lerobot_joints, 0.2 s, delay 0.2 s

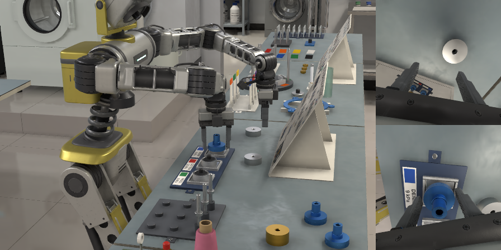R joints 87 -8 -106 90 -93 75 -11, 317 114 859, 0 -1 -100, 94 34 0, 66. L joints 82 62 -94 99 -95 80 -131, 441 323 887, 0 0 -100, -21 98 0, 76. Torso joints 415. Base. Camera 768 -1701 1567, -27 91 -32, 96 28 -2
{"right_j1.pos": 86.8, "right_j2.pos": -8.2, "right_j3.pos": -106.2, "right_j4.pos": 90.1, "right_j5.pos": -93.4, "right_j6.pos": 74.6, "right_j7.pos": -10.7, "right_grip.pos": 60, "left_j1.pos": 82.3, "left_j2.pos": 62.5, "left_j3.pos": -93.7, "left_j4.pos": 98.9, "left_j5.pos": -95.2, "left_j6.pos": 80.5, "left_j7.pos": -130.9, "left_grip.pos": 69, "t1.pos": 414.9, "forward.pos": 0.0, "left.pos": 0.0, "turn_left.pos": 0.0}

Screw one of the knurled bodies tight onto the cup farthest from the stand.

{"right_j1.pos": 87.2, "right_j2.pos": -8.2, "right_j3.pos": -106.7, "right_j4.pos": 89.9, "right_j5.pos": -92.7, "right_j6.pos": 73.9, "right_j7.pos": -59.4, "right_grip.pos": 60, "left_j1.pos": 82.3, "left_j2.pos": 62.5, "left_j3.pos": -93.7, "left_j4.pos": 98.9, "left_j5.pos": -95.2, "left_j6.pos": 80.5, "left_j7.pos": -130.9, "left_grip.pos": 69, "t1.pos": 414.9, "forward.pos": 0.0, "left.pos": 0.0, "turn_left.pos": 0.0}
